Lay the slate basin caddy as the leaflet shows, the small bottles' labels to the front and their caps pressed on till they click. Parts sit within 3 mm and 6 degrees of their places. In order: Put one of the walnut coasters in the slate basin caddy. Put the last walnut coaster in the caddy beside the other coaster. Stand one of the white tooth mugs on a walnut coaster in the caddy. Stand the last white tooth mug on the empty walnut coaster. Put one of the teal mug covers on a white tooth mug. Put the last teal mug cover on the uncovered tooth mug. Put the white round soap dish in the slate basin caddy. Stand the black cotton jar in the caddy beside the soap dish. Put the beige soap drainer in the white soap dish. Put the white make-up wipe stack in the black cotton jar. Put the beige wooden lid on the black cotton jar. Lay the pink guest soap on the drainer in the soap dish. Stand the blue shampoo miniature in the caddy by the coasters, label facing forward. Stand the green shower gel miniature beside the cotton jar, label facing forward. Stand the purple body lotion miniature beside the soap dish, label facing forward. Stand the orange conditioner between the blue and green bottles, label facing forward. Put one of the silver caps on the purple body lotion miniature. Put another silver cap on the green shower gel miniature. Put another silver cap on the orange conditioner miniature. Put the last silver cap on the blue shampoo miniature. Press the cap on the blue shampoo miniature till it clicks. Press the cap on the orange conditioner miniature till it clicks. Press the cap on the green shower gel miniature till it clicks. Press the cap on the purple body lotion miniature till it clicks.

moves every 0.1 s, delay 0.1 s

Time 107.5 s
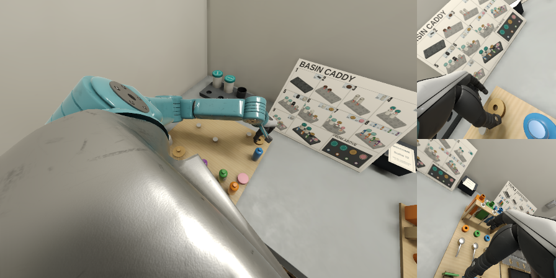C556 R634585209500600500583500556096t515488623i521606624m504606625e586574139 L559625337500600499416500445037t515489625i515418625m506456574e467586338

L498512499t500498500i500503500e497501499
L499510500t500496500i500505500e499500500
L500506500t500496500
L500503500t500496500i500505500
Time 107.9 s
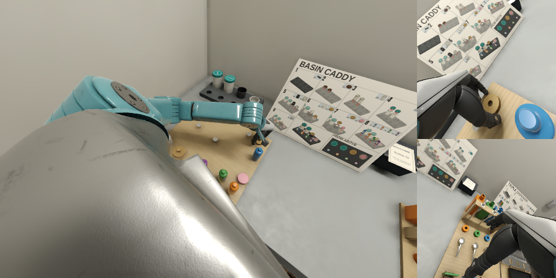C556 R634586209500600500583500556096t515488623i521606624m504606625e586574139 L558630336500600499416500445034t515487625i515421625m506456574e465586338

Lt500496500i500505500
Li500505500
Lt500496500i500505500
Lt500496500i500505500
Lt500495500i500505500
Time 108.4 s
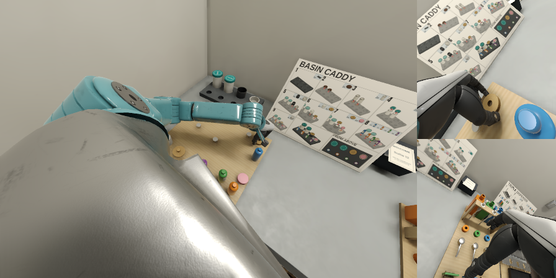C556 R634585209500600500583500556096t515488623i521606624m504606625e586574139 L558630336500600499416500445027t515483625i515425626m506456574e465586338

Lt500497499i500503499
Lt500494499i501507499m500500497
hold
Lt500493499i501508499m500500497
L500499500m500500497
L500492500m500500497
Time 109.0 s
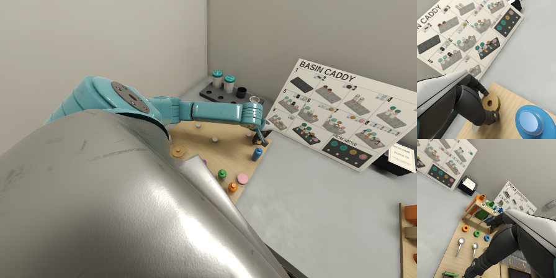C556 R634585209500600500583500556096t515488623i521606624m504606625e586574139 L558630336500600499416500445025t515481624i515426625m506456571e465586338

L500483502m500500497
L499473510
L498466520m500500497
L498465531
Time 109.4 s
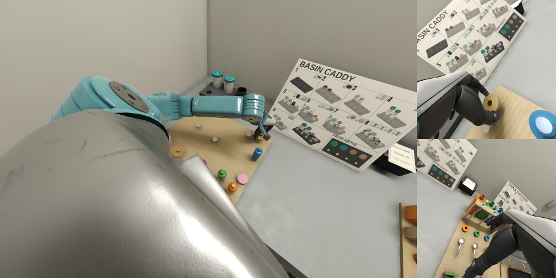C556 R634585209500600500583500556096t515488623i521606624m504606625e586574139 L558622339500600499416500445025t515481624i516427625m506456568e465584339

L497467538
L497471543500499501500m500499498
L498475546
L501483549
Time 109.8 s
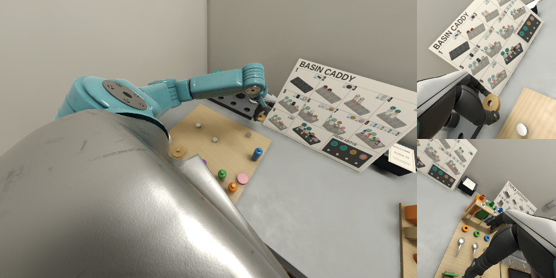C556 R634585209500600500583500556096t515488623i521606624m504606625e586574139 L556608355499600499417499445025t515481624i516427625m506455565e465576345

L503490551
L506499551
L509507550
L511514549
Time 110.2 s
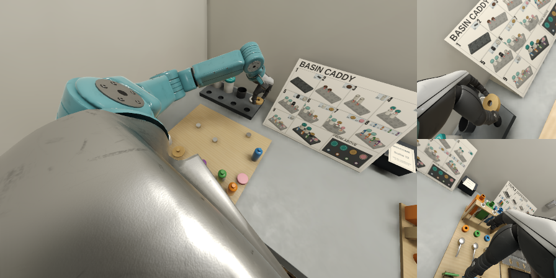C556 R634585209500600500583500556096t515488623i521606624m504606625e586574139 L558605377499600499417499445025t515481624i516427625m506455564e468571348

L511519547
L510524542
L508527535502499500500
L506525521
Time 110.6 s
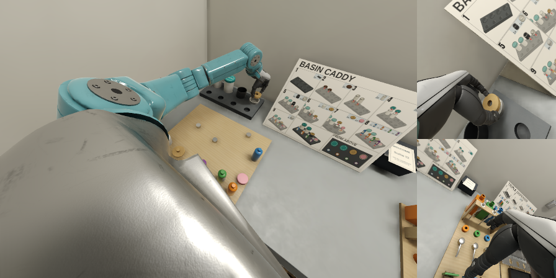C556 R634585209500600500583500556096t515488623i521606624m504606625e586574139 L562613396499600499417499444025t515481624i515427625m506455564e479570347

L503521509
L501512502
L500505500
hold
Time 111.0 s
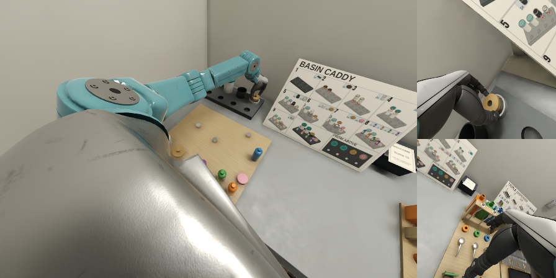C556 R634585209500600500583500556096t515488623i521606624m504606625e586574139 L564620400499600500417499444025t515481624i516427625m506455564e485570345

hold
hold
L500502500500501499500
L501504499
L501505500t501493499i500507499
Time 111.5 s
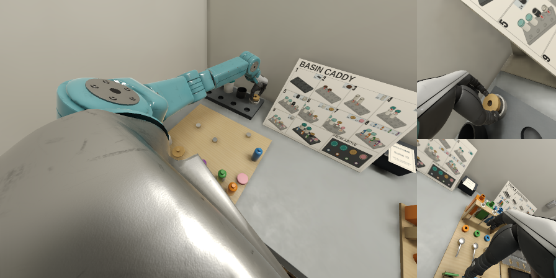C556 R634585209500600500583500556096t515488623i521606624m504606625e586574139 L564621400500600500417500444025t515481624i516427625m506455564e485571345

L501504500
L500502500
hold
L500500500
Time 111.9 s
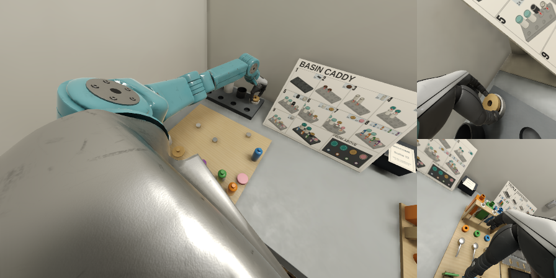C556 R634585209500600500583500556096t515488623i521606624m504606625e586574139 L564623400500600500417500445025t516481624i515426625m506455564e485571345

hold
hold
L500500499
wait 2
Lt501495499i501506499
Lt500498500i500502500
Lt500501500i500499500
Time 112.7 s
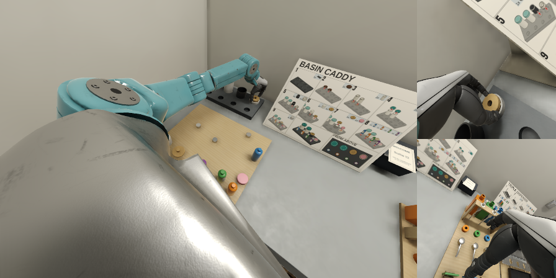C556 R634585209500600500583500556096t515488623i521606624m504606625e586574139 L564623399500600500417500445026t516482624i515427625m506455564e485571345

Lt500501500i500498500
Lt500502500i500498500
L500499500t500502500i500498500
Lt500505500i500494500m500500502
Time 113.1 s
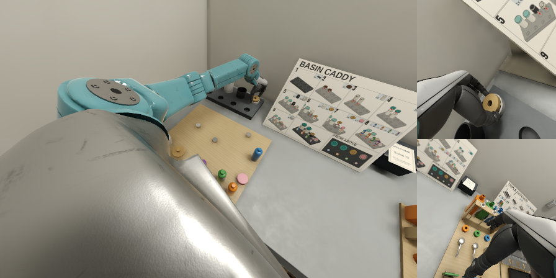C556 R634585209500600500583500556096t515488623i521606624m504606625e586574139 L564623399500600500417500445028t516483624i515424626m506455564e485571345

Lm500501505
Lm500500506
Lm500500506
Lm500501505
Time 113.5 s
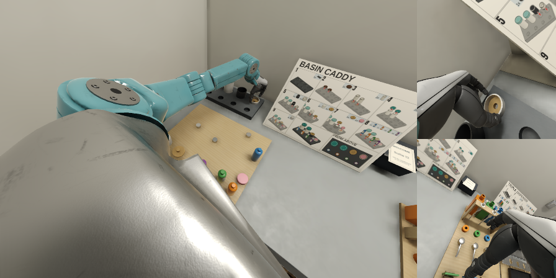C556 R634585209500600500583500556096t515488623i521606624m504606625e586574139 L564622399500600500417500445035t516487624i515419626m506456569e485571345

hold
Lm500501502
hold
L500498500
L500492500
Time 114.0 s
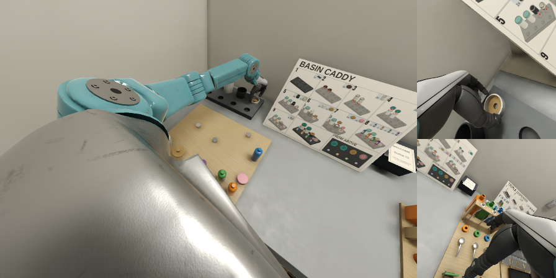C556 R634585209500600500583500556096t515488623i521606624m504606625e586574139 L564622399500600500417500445035t516488624i515419626m506457574e485571345

L497484499500501500500
L488478495500503500500
L477475490500505500500e466494509
L468476485499506500500e455493509
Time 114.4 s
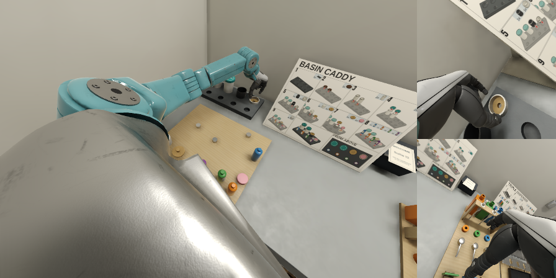C556 R634585209500600500583500556096t515488623i521606624m504606625e586574139 L560615398500600501415500447035t516488624i515419625m506457574e481570346

L463478482499506500500
L460481480499506500500
L459482480499505500500
L461484482499505500500
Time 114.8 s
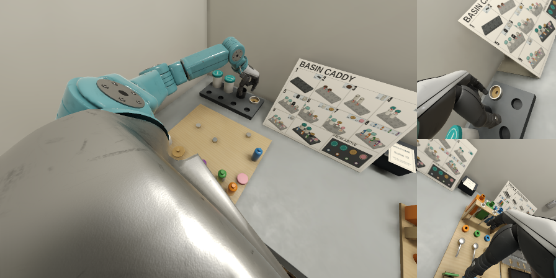C556 R634586209500600500583500556096t515488623i521606624m504606625e586574139 L545606391501600500411501454035t516488624i515419626m506457574e461567349

L465486484499505501500
L474490487
L483494491499502500500
L492497496
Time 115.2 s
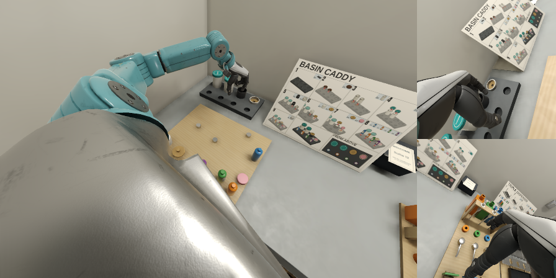C556 R634585209500600500583500556096t515488623i521606624m504606625e586574139 L532601384500600500409500459035t516488624i515419626m506457574e444559349

L498499499500501500500
hold
hold
hold
Le502508498
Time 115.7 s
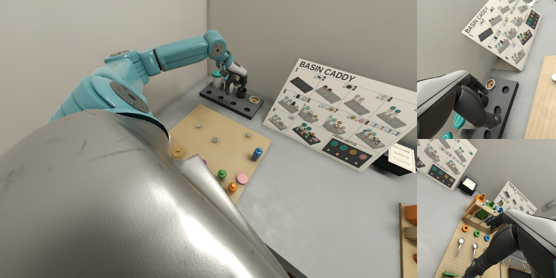C556 R634585209500600500583500556096t515488623i521606624m504606625e586574139 L531600384500600500408500460035t516488624i515419625m506457574e441557349

Le505519496
Le507526493
Le510529492
Le513530490
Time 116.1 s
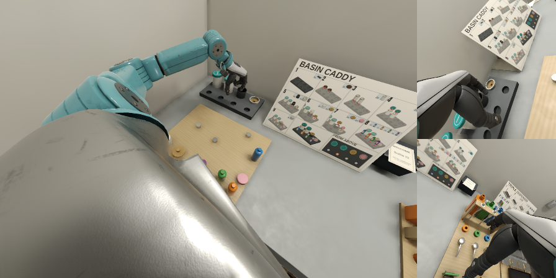C556 R634585209500600500583500556096t515488623i521606624m504606625e586574139 L531600384500600500408500460035t516488624i515419626m506457574e443564347

Le516531489
Le519530488
Le522530488
L500500500e521524489
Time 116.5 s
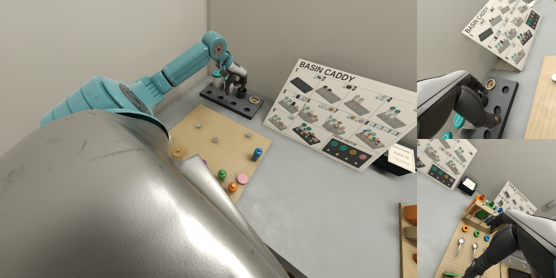C556 R634586209500600500583499556096t515488623i521606624m504606625e586574139 L531601384500600500408500460035t516488624i515419626m506457574e450577342

Le513512494
hold
hold
hold
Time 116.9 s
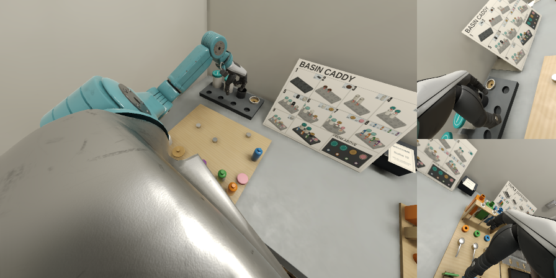C556 R634585209500600500583500556096t515488623i521606624m504606625e586574139 L531600384500600500408500460035t516488624i515419626m506457574e455583339

hold
L492501495
L482502489
L470503481
L461504475
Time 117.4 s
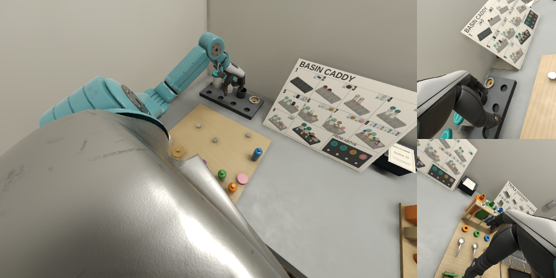C556 R634586209500600500583500556096t515488623i521606624m504606625e586574139 L527601382500600500408500460035t516488624i515419625m506457574e451584338

L456505471e461512472
L454506469e464514466
L453506469e466513462
L453505469e469512458
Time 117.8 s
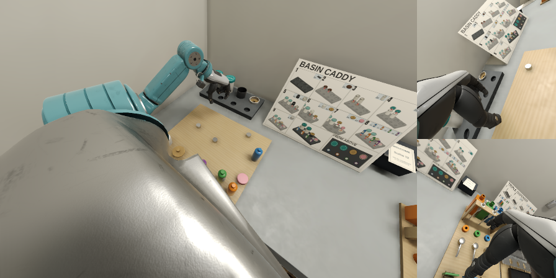C556 R634586209500600500583500556096t515488623i521606624m504606625e586574139 L510603370501600500408501460035t516488624i515419625m506457574e435588326

L453505470
L453506470
L453507469
L453507469
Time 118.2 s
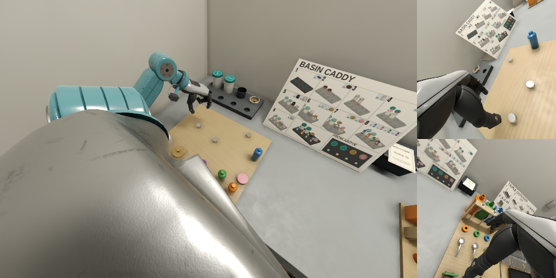C556 R634586209500600500583500556096t515488623i521606624m504606625e586574139 L490605357501600501408501460035t516488624i515419625m506457574e422593307

L453508469
L454509470
L456513472e494497444
L461517475
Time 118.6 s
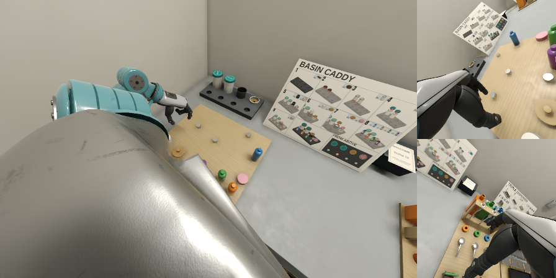C556 R634586209500600500583500556096t515488623i521606624m504606625e586574139 L470608345500600501408501460035t516488624i515419626m506457574e414593283

L475519483
L488518492
L496511498
L499504499
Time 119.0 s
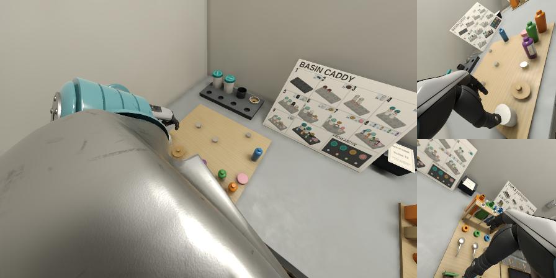C556 R634586210500600500583500556096t515488623i521606624m504606625e586574139 L459615337500600500408501460035t516488624i515419626m506457574e415592267

hold
hold
L498496499500499500500
L495492497
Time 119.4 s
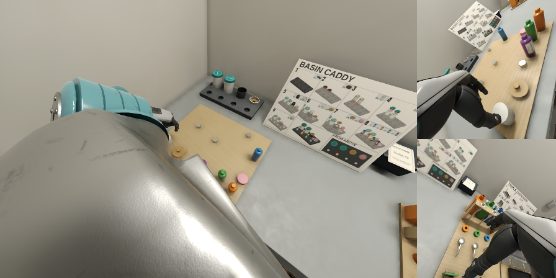C556 R634586209500600500583500556096t515488623i521606624m504606625e586574139 L458616337500600500408500460035t516488624i515419626m506457574e415592267

L491493495
L490498494
L494504496
L498508498
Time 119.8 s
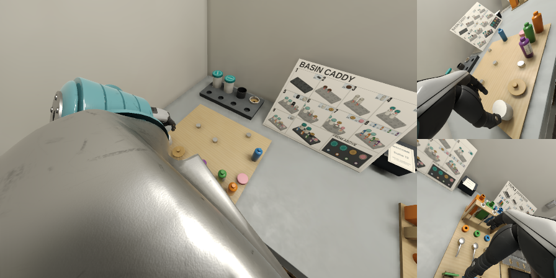C556 R634586209500600500583500556096t515488623i521606624m504606625e586574139 L455614335500600500409500459035t516488624i515419626m506457574e414591264

L500507500
L500503500
hold
hold
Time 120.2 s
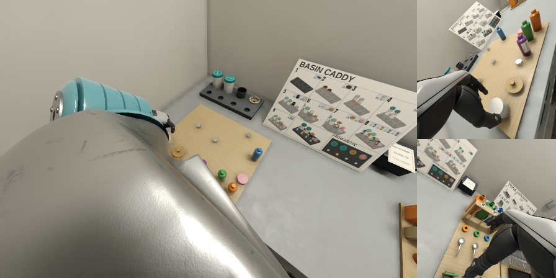C556 R634586209500600500583500556096t515488623i521606624m504606625e586574139 L455617335500600500409500459035t516488624i515419625m506457574e415591263

L500507500
L500515500500500501500t499497500i500503500
L499518500t499495500i500505500
L500516500
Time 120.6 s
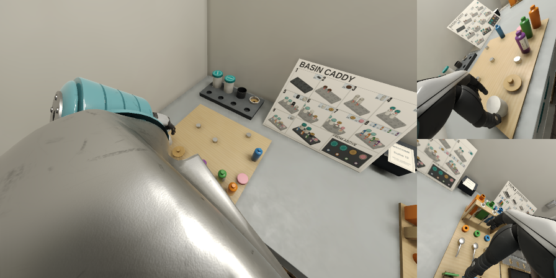C556 R634586209500600500583500556096t515488623i521606624m504606625e586574139 L454621335500600500409500459033t515487624i515420626m506457574e416591262

L500509500t500496500i500505500
L500503500t500496500i500506500
Lt500496500i500506500
Lt500496500i500506500
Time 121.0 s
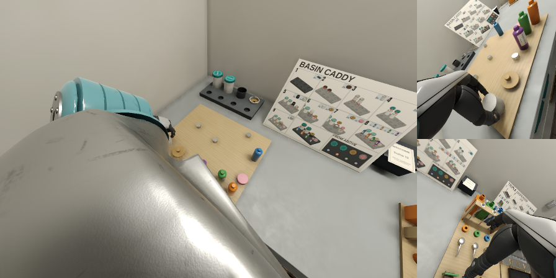C556 R634586209500600500583500556096t515488623i521606624m504606625e586574139 L454624335499600500409500459025t515482624i515426626m506457574e417592261

Lt501500500i500502500
Lt501496499i501505499m500500499
Lt501495499i501506499m500500497
Lt500493499i501506499
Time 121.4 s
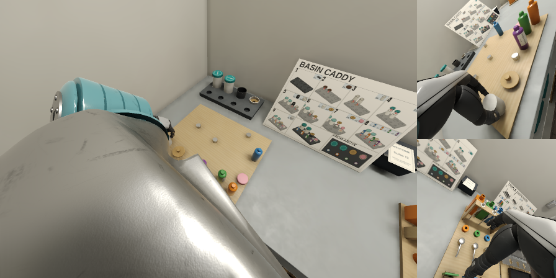C556 R634586209500600500583500556096t515488623i521606624m504606625e586574139 L454624335499600500409499459023t515481624i515429626m506457573e417592260

Lm500500497
Lm500500497
L500498500i500506499m500500497
L500491501m500500497e499501504
L503482502
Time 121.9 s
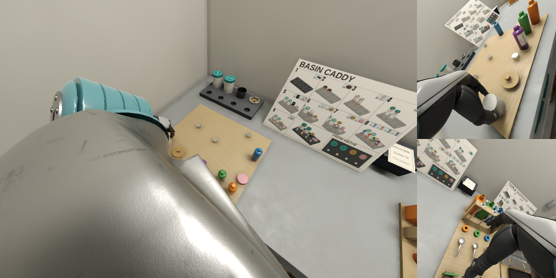C556 R634586209500600500583500556096t515488623i521606624m504606625e586574139 L454624334499600500409499459023t515481624i515429626m506457569e417592261

L515476509500496500500
L527475518500491500500
L538479525500489500500
L543483528500490499500
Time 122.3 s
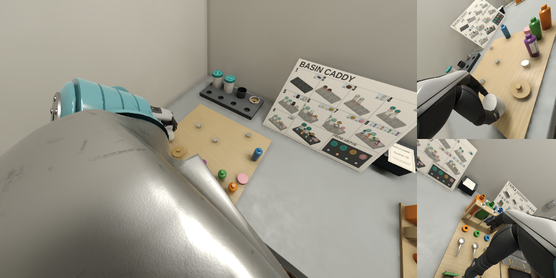C556 R634586209500600500583500556096t515488623i521606624m504606625e586574139 L458616337499600500410499456023t515481624i515429625m506457567e416593268

L544486529500491499500e515512554
L545488529500492500500e519510555
L545489530500491500500e522505555
L545489530500490499500e525502552
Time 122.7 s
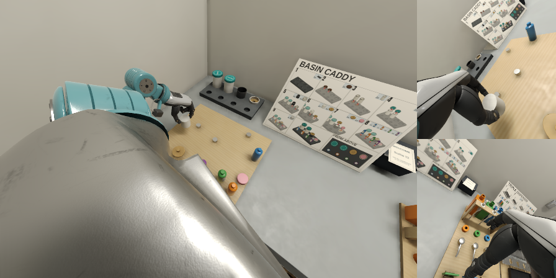C556 R634585209500600500583500556096t515488623i521606624m504606625e586574139 L479608350499600500418499442023t515481624i515429625m506457567e421598291

L545489529500490499500e529499549
L546489529501490499500
L546489529501490500500
L545490529500490500500
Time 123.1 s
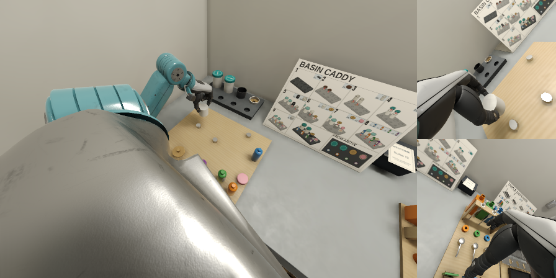C556 R634586209500600500583499556096t515488623i521606624m504606625e586574139 L498604363500600499428499431023t515481624i515429625m506457567e433597313

L545490530500489499500
L545490529501489499500
L546490529501490499500
L546490529500490499500
